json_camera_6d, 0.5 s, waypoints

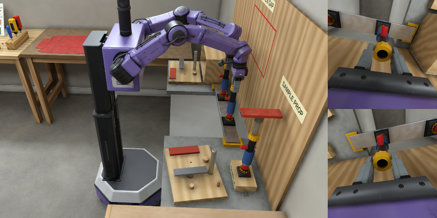R 369 -112 1402, 0 80 60, 4 -60 80, 42. L 378 -256 1593, 0 80 60, 3 -60 80, 41. Base. Camera 1808, 1 -80 -60
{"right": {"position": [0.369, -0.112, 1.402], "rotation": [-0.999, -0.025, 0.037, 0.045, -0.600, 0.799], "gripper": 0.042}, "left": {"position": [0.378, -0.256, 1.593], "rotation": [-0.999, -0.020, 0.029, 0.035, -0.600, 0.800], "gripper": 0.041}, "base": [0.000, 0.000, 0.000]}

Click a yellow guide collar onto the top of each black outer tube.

{"right": {"position": [0.371, -0.089, 1.418], "rotation": [-0.999, -0.036, 0.028, 0.044, -0.599, 0.800], "gripper": 0.032}, "left": {"position": [0.381, -0.233, 1.610], "rotation": [-0.999, -0.030, 0.021, 0.035, -0.601, 0.799], "gripper": 0.031}, "base": [0.000, 0.000, 0.000]}
